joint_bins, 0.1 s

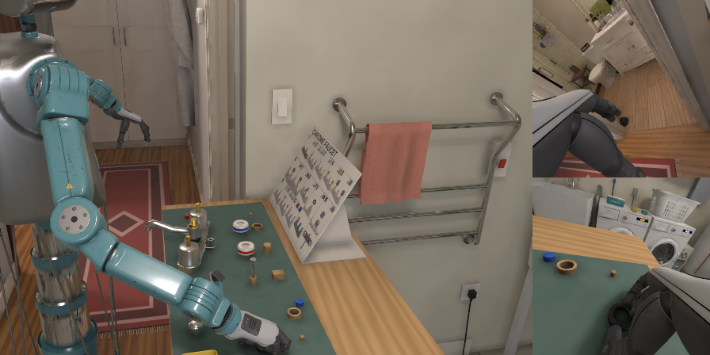R joints -16 39 31 57 81 -34 -12, 286 -657 4, 32 28 -90, 66 -75 0, 21, tips 17 21 106, 17 72 107, 6 44 73. L joints 49 79 -80 131 23 -62 83, 371 336 162, 0 0 -100, -98 -20 0, 96, tips 15 12 123, 21 -106 124, 4 -106 125. Torso joints 482. Base. Camera -210 -1383 780, 52 76 -39, 83 -55 2

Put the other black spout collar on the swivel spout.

126 129 128 132 126 128 133 46 129 129 128 129 127 128 128 128 127 128 128 128 128 128 128 128 255 128 128 128 128 128 128 128 128 128 128 128 128 128
